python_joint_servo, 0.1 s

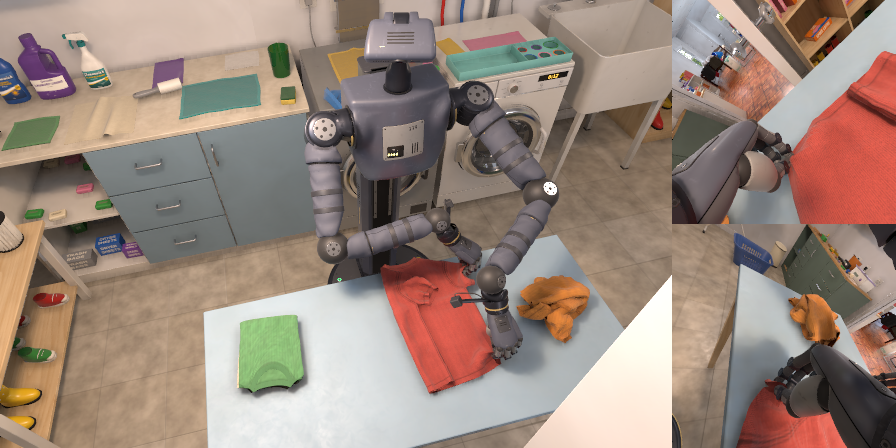R joints 46 10 -85 107 27 -67 35, 360 141 41, 0 0 -100, 52 85 0, 0, tips 18 46 122, 23 59 126, 4 55 125, -13 51 122, -28 53 110. L joints 61 23 -81 76 29 -66 61, 647 107 34, 0 11 -99, -100 1 0, 0, tips 16 -51 119, 25 -58 126, 4 -51 123, -13 -51 122, -28 -52 110. Torso joints 731. Base. Camera 1116 -384 1237, -65 11 -75, 23 97 -6
right.servo_j([0.804, 0.181, -1.475, 1.863, 0.468, -1.172, 0.614])
right.gripper.move(0.000)
right.move_thumb(0.018, 0.046, 0.122)
right.move_index(0.023, 0.059, 0.126)
right.move_middle(0.004, 0.055, 0.125)
right.move_ring(-0.013, 0.051, 0.122)
right.move_little(-0.028, 0.053, 0.110)
left.servo_j([1.071, 0.401, -1.413, 1.334, 0.511, -1.145, 1.065])
left.gripper.move(0.000)
left.move_thumb(0.016, -0.051, 0.119)
left.move_index(0.025, -0.058, 0.126)
left.move_middle(0.004, -0.051, 0.123)
left.move_ring(-0.013, -0.051, 0.122)
left.move_little(-0.028, -0.052, 0.110)
torso.move(0.731)
base.move(0.000, 0.000, 0.000)

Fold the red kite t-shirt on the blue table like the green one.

right.servo_j([0.813, 0.211, -1.460, 1.910, 0.480, -1.196, 0.620])
right.move_thumb(0.018, 0.067, 0.111)
right.move_index(0.020, 0.039, 0.118)
right.move_middle(0.005, 0.047, 0.121)
right.move_little(-0.028, 0.052, 0.110)
left.servo_j([1.089, 0.368, -1.429, 1.324, 0.493, -1.200, 1.061])
left.move_thumb(0.018, -0.067, 0.110)
left.move_index(0.020, -0.041, 0.119)
left.move_middle(0.004, -0.048, 0.122)
left.move_ring(-0.013, -0.050, 0.122)
left.move_little(-0.027, -0.052, 0.109)
